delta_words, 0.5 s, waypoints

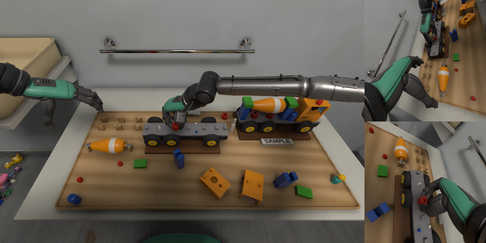R -24 455 365, 5 100 -1, -84 4 54, 21, tips 14 28 124, 24 64 125, 6 64 125, -10 41 58, -22 41 53. L -302 351 309, -1 100 0, -85 -1 -53, 96, tips 15 19 120, 21 -112 120, 4 -113 121, -12 -113 118, -29 -110 98. Base. Head 0 43. Camera 1292, 0 77 64, 100 0 0

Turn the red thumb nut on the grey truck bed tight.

R left 2 tipaway 2 cw 57 close 15t502510498i499495499m500495498r500501499l500501498 L right 0t500500500i500500500m500501500r500500501l500499500 B500500500 E500500
